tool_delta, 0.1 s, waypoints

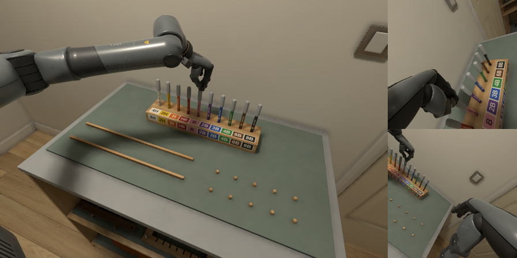R 346 230 166, 0 100 1, 33 0 94, 96, tips 17 -13 122, 29 106 123, 6 107 125, -18 107 121. L 39 373 610, 2 100 7, -84 5 -55, 0, tips 15 -48 119, 24 -52 125, 6 -52 124, -14 -43 56. Base. Camera 562, 3 69 73, 100 -4 0

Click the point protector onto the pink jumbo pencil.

R500501500500500500500 L507493487498499500500t506474487i498520490m500515491r500500501 B500500500
